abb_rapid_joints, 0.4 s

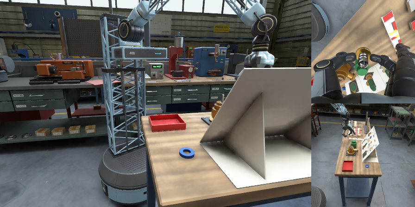R joints -16 53 9 86 -15 39 11, 789 276 136, 7 -2 -100, 93 37 6, 36, tips 0 -30 159, 30 99 175, 0 29 160, -30 99 175. Torso joints 673. Camera 1103 -518 287, -78 55 -29, 57 82 0
MoveAbsJ [-15.6,52.6,9.2,85.7,-15.4,39.5,11.2], vmax, fine, tool0;
g_MoveTo 35.7;
Set_thumb [0.0,-30.3,158.6];
Set_index [30.3,99.2,174.9];
Set_middle [0.0,28.6,160.4];
Set_ring [-30.3,99.2,174.9];
Set_torso [672.7];

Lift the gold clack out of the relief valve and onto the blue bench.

MoveAbsJ [-20.0,56.0,4.1,84.2,-10.8,36.1,26.3], vmax, fine, tool0;
g_MoveTo 21.1;
Set_thumb [0.0,-23.9,155.6];
Set_index [30.3,99.1,175.0];
Set_middle [0.0,18.1,155.6];
Set_ring [-30.3,99.1,175.0];
